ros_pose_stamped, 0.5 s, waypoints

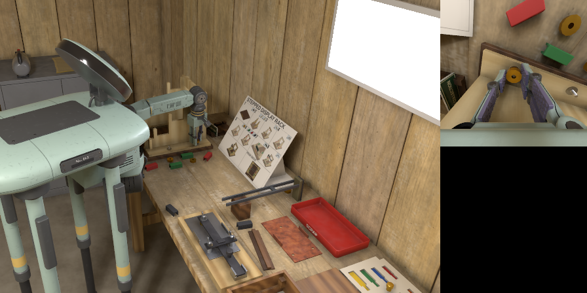R 797 265 60, 8 11 -99, -100 0 -8, 28. Base. Camera -455 -1123 1051, 63 61 -48, 71 -70 4
pose: {position: {x: 0.7972, y: 0.2647, z: 0.0599}, orientation: {x: -0.705, y: 0.706, z: 0.013, w: 0.068}}
gripper: {position: 0.0279}
base: {forward: 0.0000, left: 0.0000, turn_left: 0.000}

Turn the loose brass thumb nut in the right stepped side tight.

pose: {position: {x: 0.7961, y: 0.2648, z: 0.0601}, orientation: {x: -0.257, y: 0.964, z: 0.047, w: 0.049}}
gripper: {position: 0.0227}
base: {forward: 0.0000, left: 0.0002, turn_left: 0.000}
